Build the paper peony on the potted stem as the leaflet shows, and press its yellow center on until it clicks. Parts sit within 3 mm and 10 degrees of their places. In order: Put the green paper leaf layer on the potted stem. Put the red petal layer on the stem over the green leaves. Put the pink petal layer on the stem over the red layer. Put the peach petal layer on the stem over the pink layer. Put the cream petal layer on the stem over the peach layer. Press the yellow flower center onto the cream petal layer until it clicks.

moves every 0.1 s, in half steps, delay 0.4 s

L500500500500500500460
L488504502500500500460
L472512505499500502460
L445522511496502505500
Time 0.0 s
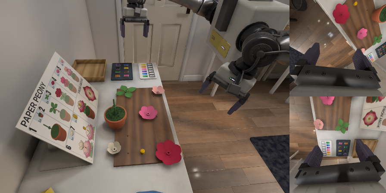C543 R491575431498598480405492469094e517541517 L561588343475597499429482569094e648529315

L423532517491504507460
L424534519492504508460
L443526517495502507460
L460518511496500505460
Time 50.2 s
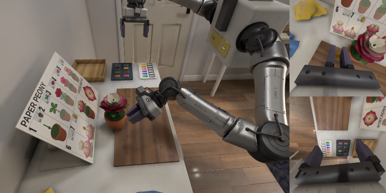C543 R491575431498598480405492469094e517541517 L490615347422556470464500593017e593598312

L449500552500500500500
L466514533
L481518518
hold
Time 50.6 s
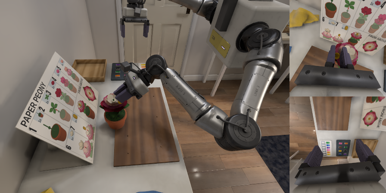C543 R491575431498598480405492469094e517541517 L477603361423556470464501593017e574602322

L499504502
hold
hold
L502506501
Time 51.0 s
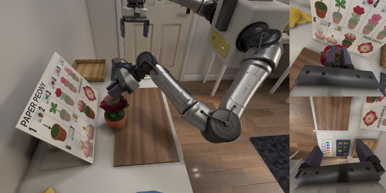C543 R491575431498598480405492469094e517541517 L471606367423556470464501593017e565604329

L503510499
L501512498
L500512500502500501500
L499510502
L500510500
L500512500
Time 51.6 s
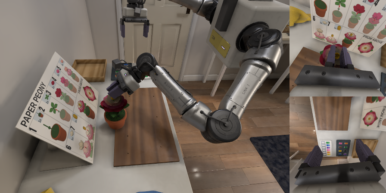C543 R491575431498598480405492469094e517541517 L471607367423556470464501593017e565605330

L503512499
L504518500
L506524501
L508530501
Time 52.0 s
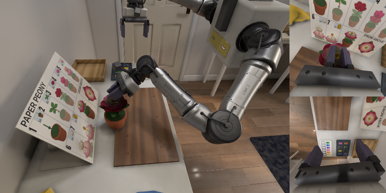C543 R491575431498598480405492469094e517541517 L471610367423556471464500593017e566606330

L508534501
L508534501
hold
hold
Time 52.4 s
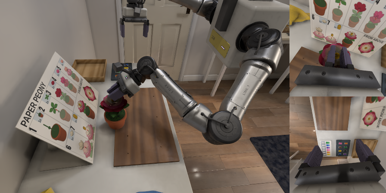C543 R491575431498598480405492469094e517541517 L471610367421554471464499593017e567606329

L506520501
L503514499
L500506500
L500500500
L500498500
